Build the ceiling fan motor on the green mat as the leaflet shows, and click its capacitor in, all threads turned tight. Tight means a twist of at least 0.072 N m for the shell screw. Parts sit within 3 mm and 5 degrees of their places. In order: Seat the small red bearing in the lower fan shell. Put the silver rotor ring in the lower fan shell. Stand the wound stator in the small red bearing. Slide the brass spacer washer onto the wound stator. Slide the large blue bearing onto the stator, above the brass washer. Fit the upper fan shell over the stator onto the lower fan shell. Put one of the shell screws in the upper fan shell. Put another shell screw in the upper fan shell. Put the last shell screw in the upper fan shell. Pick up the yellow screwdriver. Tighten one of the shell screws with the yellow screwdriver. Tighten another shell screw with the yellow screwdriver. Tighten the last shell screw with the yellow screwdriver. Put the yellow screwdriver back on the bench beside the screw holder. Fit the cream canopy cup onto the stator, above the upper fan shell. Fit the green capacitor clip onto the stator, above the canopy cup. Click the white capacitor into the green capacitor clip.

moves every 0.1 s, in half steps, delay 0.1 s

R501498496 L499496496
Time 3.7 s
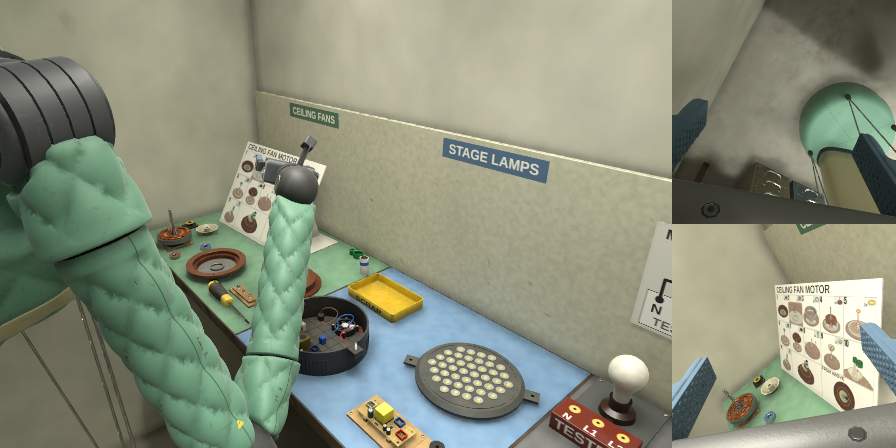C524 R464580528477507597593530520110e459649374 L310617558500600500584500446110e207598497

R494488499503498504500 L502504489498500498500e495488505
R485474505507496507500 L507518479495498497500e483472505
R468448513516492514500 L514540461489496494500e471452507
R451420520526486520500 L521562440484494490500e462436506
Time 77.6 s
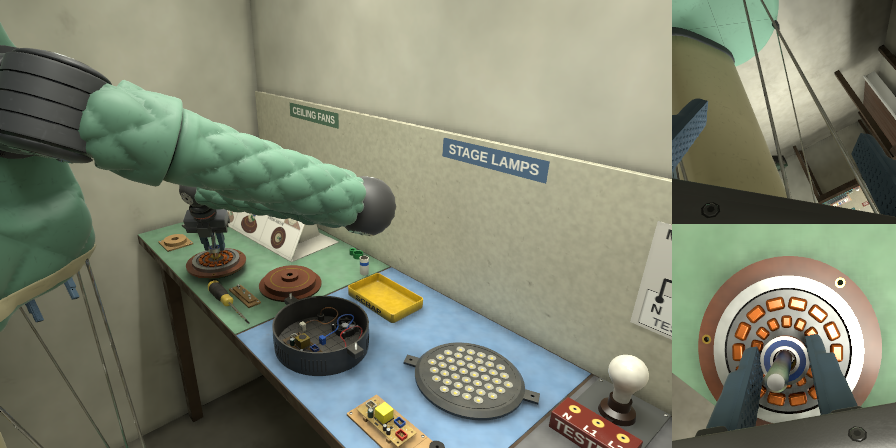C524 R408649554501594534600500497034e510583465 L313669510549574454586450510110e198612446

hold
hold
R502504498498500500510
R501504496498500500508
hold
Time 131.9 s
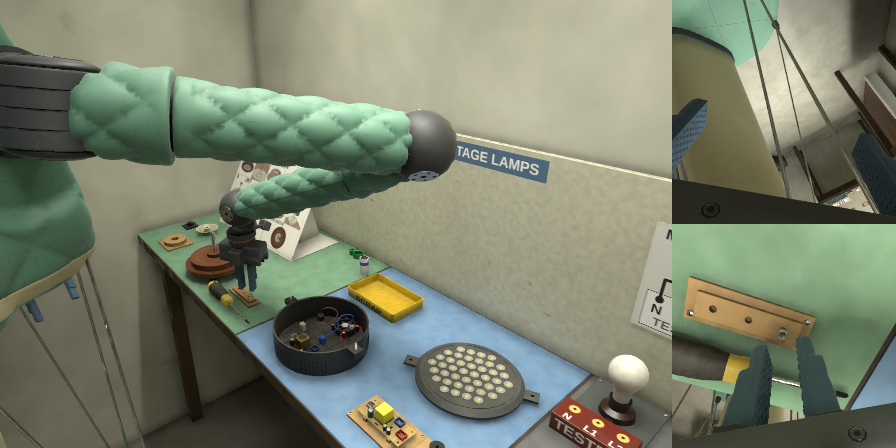C524 R438655508500600500594500466020e532547443 L313669509549574454586450510110e198612446

R500510498
R498516498
R498520498
R500520498
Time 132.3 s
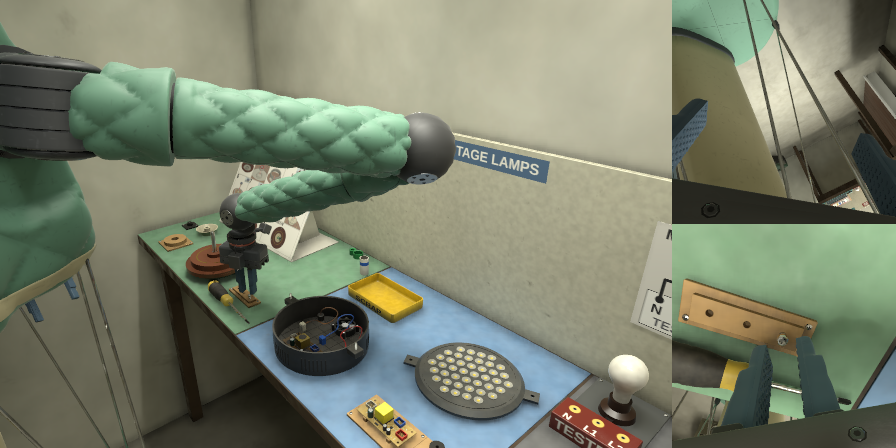C524 R438658508500600500594500466020e531548443 L313669509549574454586450510110e198612446

R500516498
R500510498
hold
hold
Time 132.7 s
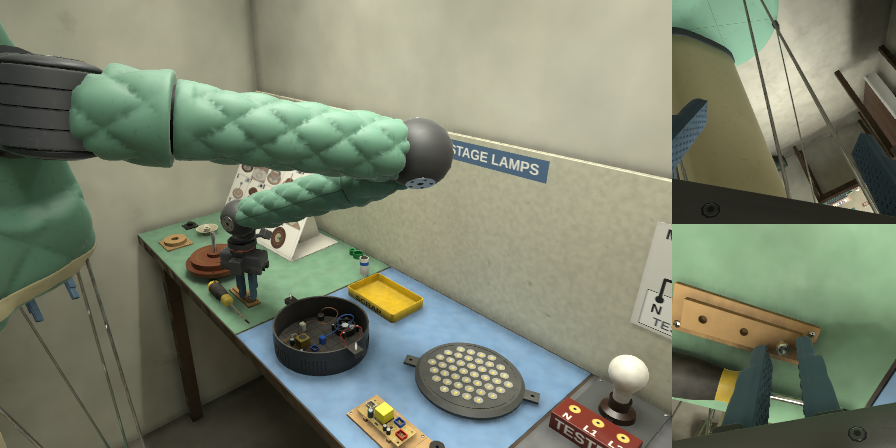C524 R438661508500600500594500466020e531551444 L313669509549574454586450510110e198612446

R500498498500500500497
R500498498500500500496
hold
R500498498500500500497
hold
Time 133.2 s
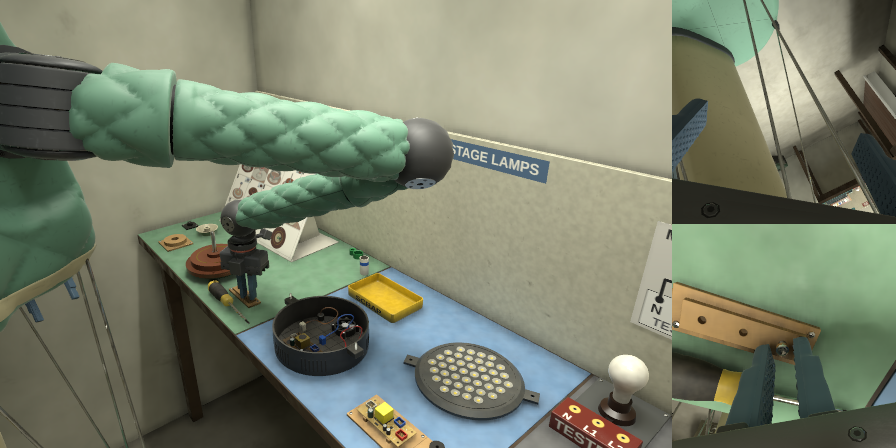C524 R438661508500600500594500466016e531551444 L313669509549574454586450510110e198612446

R500498498500500500497
hold
R500496498500500500497
hold
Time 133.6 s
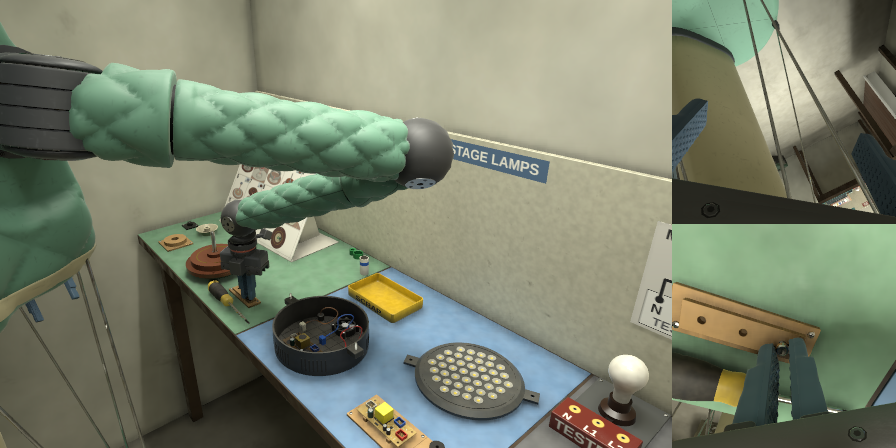C524 R438661508500600500594500466010e531551444 L313669509549574454586450510110e198612446

hold
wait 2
R500492498
R498482500
R491466506500496500500
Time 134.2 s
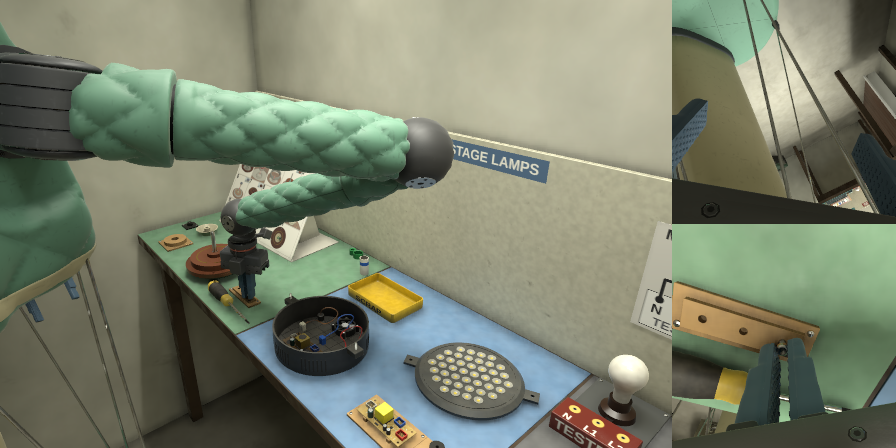C524 R438660508500600500594500466008e531550444 L313669509549574454586450510110e198612446

R482452515500490500500e498472527
R464444530500482500500e490470552
R446446545500474500500e482474576
R434458555500470500500e471482594
